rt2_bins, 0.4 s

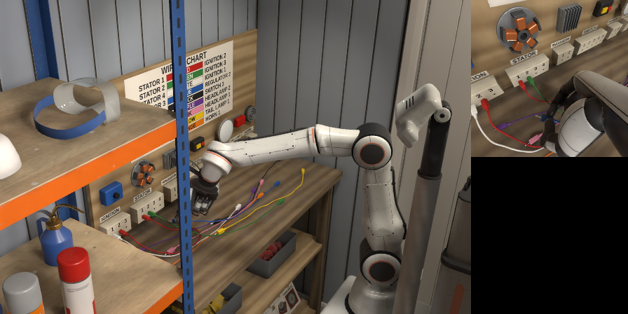R 636 211 81, 18 46 -87, 57 -77 -29, 0, tips 23 53 154, 26 80 157, 9 64 89, -14 61 79, -31 60 72. Base. Camera -291 1284 1011, 50 -74 -45, -83 -56 1

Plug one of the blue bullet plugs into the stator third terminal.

0 161 117 118 143 136 48 255 129 128 128 128 128 128 128 128 128 128 128 128 128 128 128 128 128 128
